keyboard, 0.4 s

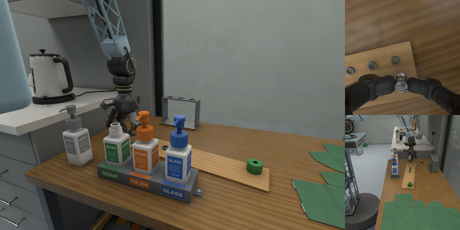R -188 306 667, -1 100 1, -70 -1 71, 13, tips 0 -21 157, 30 123 159, 0 15 159, -30 121 160. Base. Camera 339, 0 32 95, 100 0 0

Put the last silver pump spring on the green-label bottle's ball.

> d5 r84 s39 k2 j3 x13 thumb 0 3 -1 index 0 -10 7 middle 0 -3 -2 ring 0 -9 6
